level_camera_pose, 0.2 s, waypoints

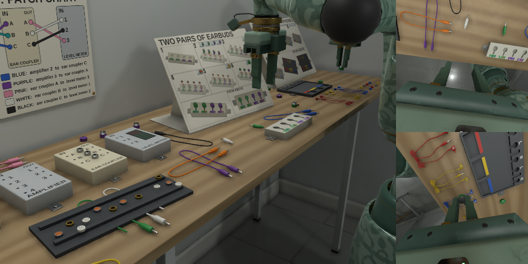R 571 287 1535, -1 100 0, -64 -1 77, 16. L 160 216 931, 1 100 -1, 69 0 72, 50. Base. Camera 405, 0 35 94, 100 0 0
R643572634499600500436499577016 L540554483501600499569500572050 B500500500

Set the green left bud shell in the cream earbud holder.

R638571626499600499447500585011
